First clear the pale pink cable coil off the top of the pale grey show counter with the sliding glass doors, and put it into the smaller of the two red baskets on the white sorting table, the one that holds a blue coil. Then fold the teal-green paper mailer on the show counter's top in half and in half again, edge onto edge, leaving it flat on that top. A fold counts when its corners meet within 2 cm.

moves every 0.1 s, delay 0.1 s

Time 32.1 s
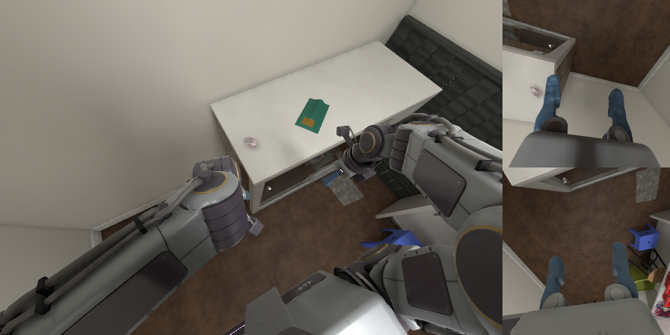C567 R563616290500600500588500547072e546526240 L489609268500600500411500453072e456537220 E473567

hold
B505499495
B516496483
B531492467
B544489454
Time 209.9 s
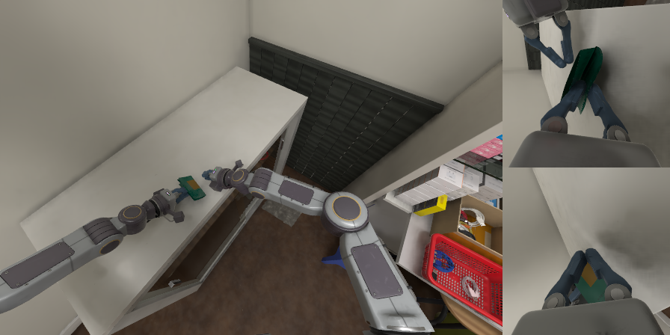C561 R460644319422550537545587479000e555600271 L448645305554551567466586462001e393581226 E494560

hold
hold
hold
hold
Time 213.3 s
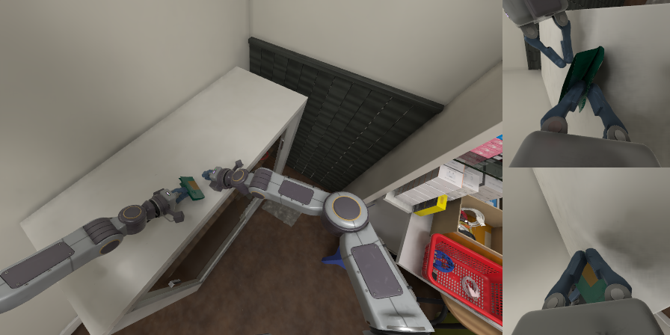C561 R460644319422550537545587479000e555600271 L448645305554551567466586461001e393581226 E494560

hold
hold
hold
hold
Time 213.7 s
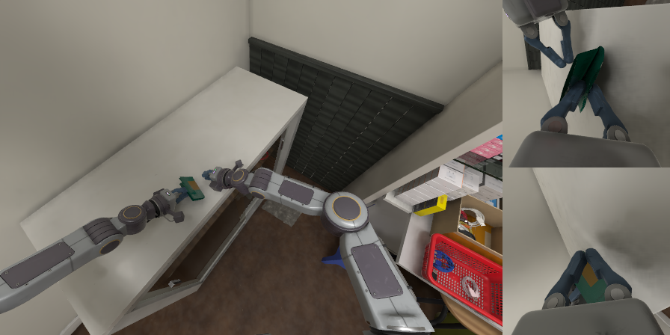C561 R460644319422550537545587479000e555600271 L448645305554551567466586462001e393581226 E494560

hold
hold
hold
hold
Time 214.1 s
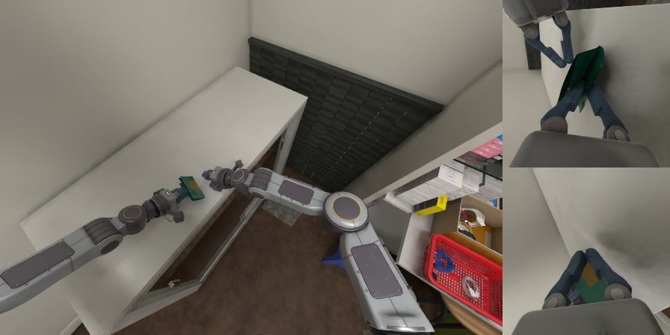C561 R460644319422550537545587479000e555600271 L448645305554551567466586462001e393581226 E494560

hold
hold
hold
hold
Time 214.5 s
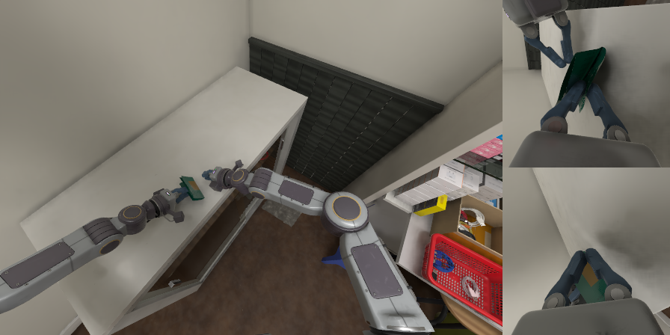C561 R460644319422550537545587479000e555600271 L448645305554551567466586462001e393581226 E494560

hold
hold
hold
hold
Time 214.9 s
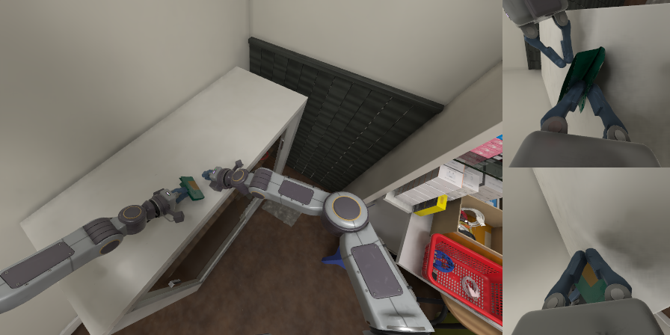C561 R460644319422550537545587479000e555600271 L448645305554551567466586462001e393581226 E494560

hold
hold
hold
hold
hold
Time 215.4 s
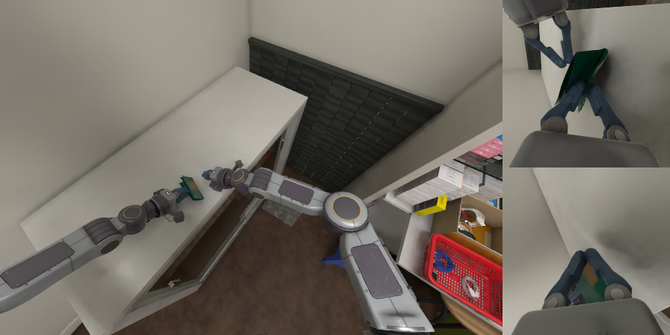C561 R460644319422550537545587479000e555600271 L448645305554551567466586462001e393581226 E494560

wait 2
L499504500497499499500
L499507501494497498500
L499509501492496497500
L499509501493496498510
L500506501495498499508
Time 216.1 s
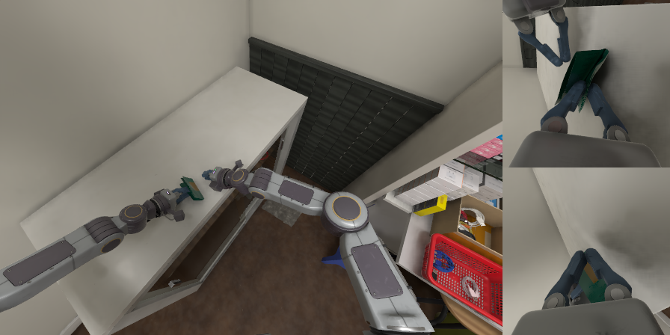C561 R460644319422550537545587479000e555600271 L448647306554554565469584456001e394581227 E494560

L500502500498499500500
L500499500500500501500
hold
L500499500
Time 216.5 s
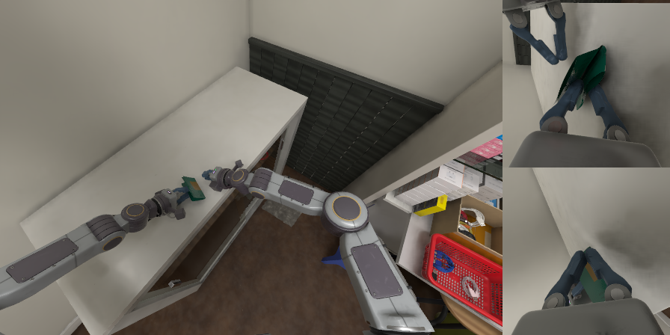C561 R460644319422550537545587479000e555600271 L448648306553556564471583452009e395581228 E494560

L500499500
L497499496
L495500492
L492499488
